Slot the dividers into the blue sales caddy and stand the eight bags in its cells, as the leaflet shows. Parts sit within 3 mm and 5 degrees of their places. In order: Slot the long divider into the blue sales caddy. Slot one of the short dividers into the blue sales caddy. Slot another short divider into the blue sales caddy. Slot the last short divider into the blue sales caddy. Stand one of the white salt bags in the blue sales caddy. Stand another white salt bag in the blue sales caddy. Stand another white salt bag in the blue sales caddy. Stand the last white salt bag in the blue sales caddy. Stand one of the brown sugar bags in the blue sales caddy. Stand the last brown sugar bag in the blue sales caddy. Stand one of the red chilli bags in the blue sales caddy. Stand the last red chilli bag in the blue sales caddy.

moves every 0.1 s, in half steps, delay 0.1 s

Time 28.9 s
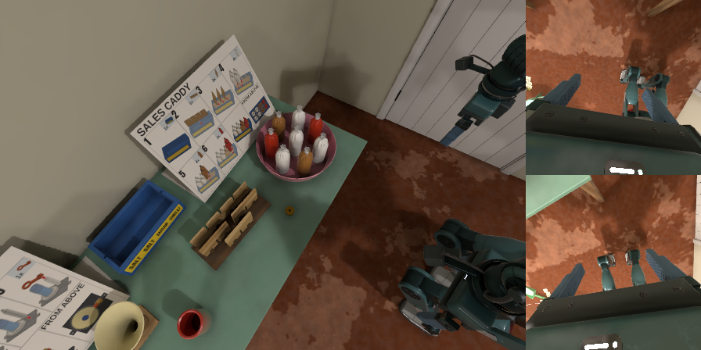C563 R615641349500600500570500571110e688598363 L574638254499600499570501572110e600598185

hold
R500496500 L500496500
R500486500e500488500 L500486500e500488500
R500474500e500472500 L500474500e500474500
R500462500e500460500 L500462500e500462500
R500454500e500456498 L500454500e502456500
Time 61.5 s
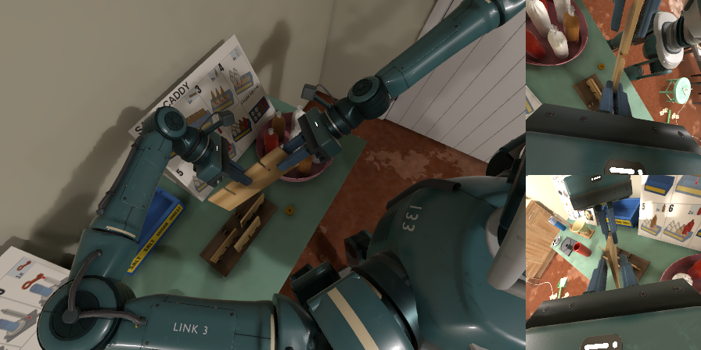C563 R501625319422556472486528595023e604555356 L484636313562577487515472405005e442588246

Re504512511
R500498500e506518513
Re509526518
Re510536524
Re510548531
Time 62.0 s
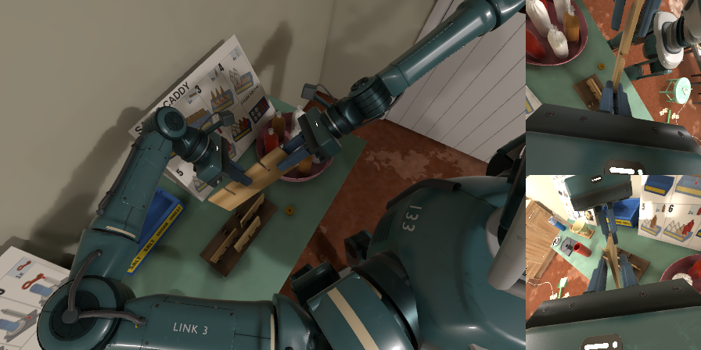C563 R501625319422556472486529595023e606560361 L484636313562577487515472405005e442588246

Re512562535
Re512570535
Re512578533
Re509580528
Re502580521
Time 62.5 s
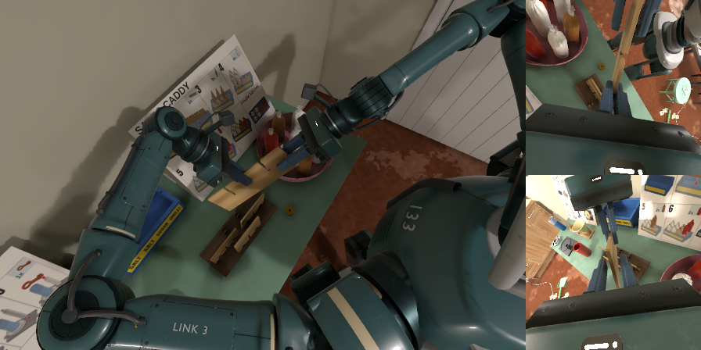C563 R501625319423557472486528595023e609579369 L484636313562577487515472405005e442588246

R504496503500500500540e505568515
R515488507501504496540e517532509
R534480515503510493540e530492502 L496498499500498502500
R558480525505518487535e550464495 L482492499499496504500
R577484535504524480500 L460486496501494506500
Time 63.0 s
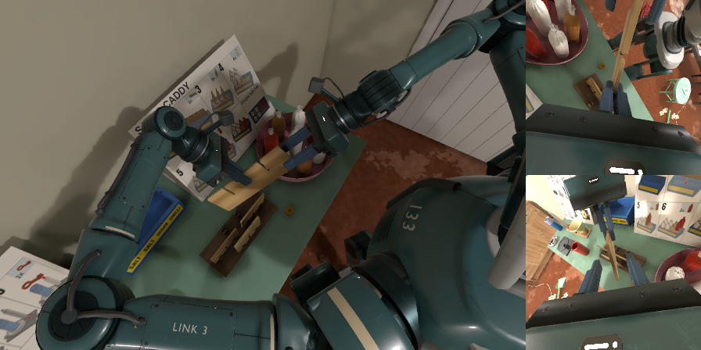C563 R508622322424561478495527596053e615584371 L482636313561578487517471406005e442588246

R587494543505528476500 L430486493504486513500
R589504548505530474500 L407492486504478519500e498496455
R590510552503530474500 L396500482502476523500e501494453
R590514552501528474500 L396506480502474523500e502496460
R592516552499528473500 L398510480499474524500
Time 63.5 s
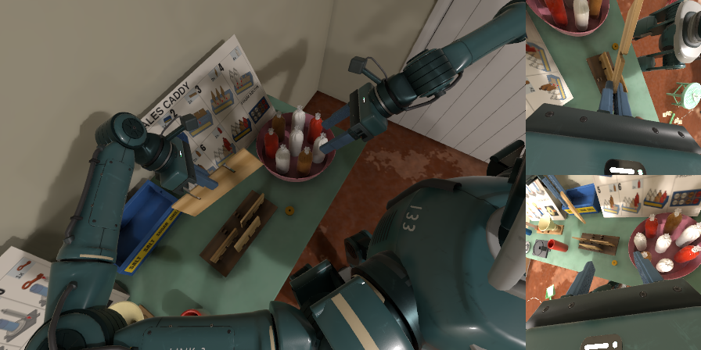C563 R532622335436577499525522594070e634578368 L459634309549587499538478410005e442587235

R592518552499530473500 L398514480499474524500
R593520555497530473500e566500476 L398516480497474524500
R593520555495530473500 L398520480497474524500
R594518553495528475500 L398522480497474526500
R594520553495528475500 L400528481495474526500
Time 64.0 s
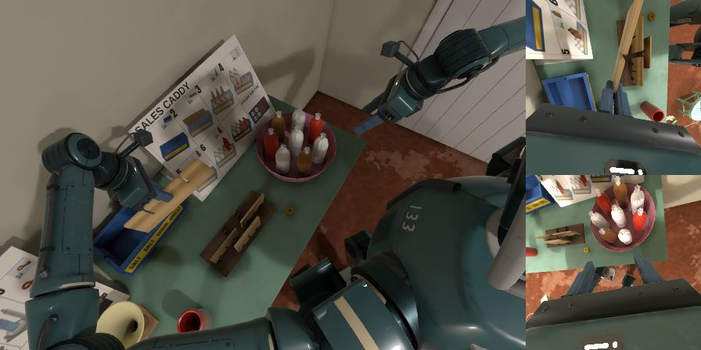C563 R556627349457590510553516583070e652580362 L432639303528596507562487422005e442589229

R594520553493530474500 L401530483494474523500
R593522555491530474500e548516473 L403536485492474523500e498498510
R593522555488530475500 L405544488492474523500e499496518
R593520555488528475500 L410552491492476523500
R595520555486528475500 L427562498492480519500
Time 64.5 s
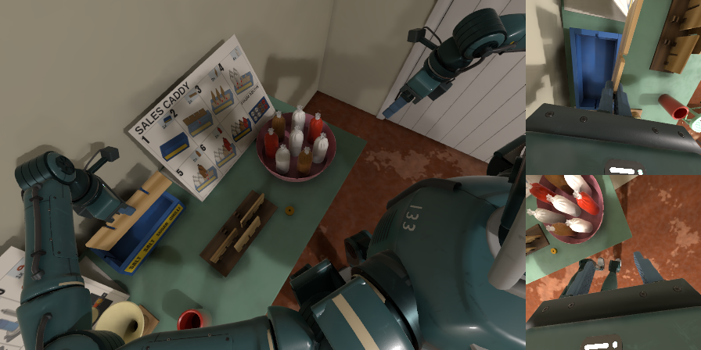C563 R581632363481598511575508565070e666586354 L406649298507600503580496440005e441590233

R593520555486528477500 L448562506493484513500
R587518553486526479500 L474548509497490507500
R574514549487520481500 L492532509
R552508538490512486500 L499514506
R528502526495506493500
